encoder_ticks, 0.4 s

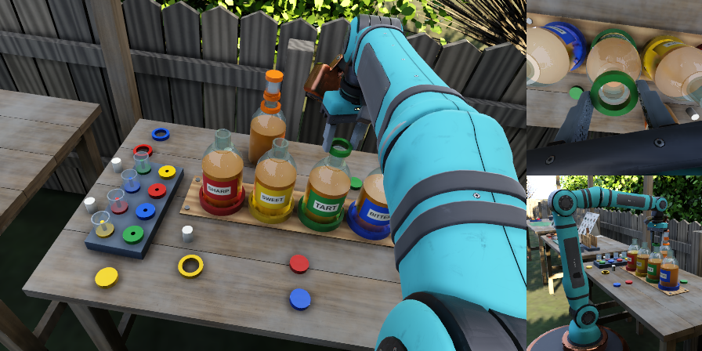R joints 18 -12 110 0 82 -19, 510 -142 240, 0 0 -100, -3 100 0, 52. Camera -23 169 691, 70 -19 -69, -18 -98 9
2247,1910,3295,2048,2984,1830,52

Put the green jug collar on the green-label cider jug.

2248,1913,3326,2048,2950,1829,47
